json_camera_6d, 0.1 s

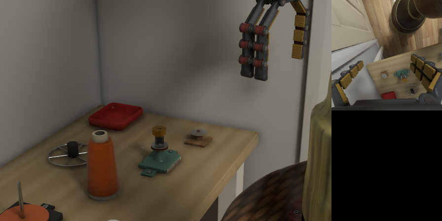R 190 -73 945, 1 93 37, -65 29 -70, 132. Base. Camera 496, -1 -93 -38
{"arm": {"position": [0.190, -0.073, 0.945], "rotation": [0.757, 0.235, -0.610, -0.654, 0.292, -0.698], "gripper": 0.132}, "base": [0.000, 0.000, 0.000]}

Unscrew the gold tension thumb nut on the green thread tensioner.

{"arm": {"position": [0.175, -0.070, 0.950], "rotation": [0.569, 0.300, -0.766, -0.822, 0.223, -0.524], "gripper": 0.092}, "base": [0.000, 0.000, 0.000]}
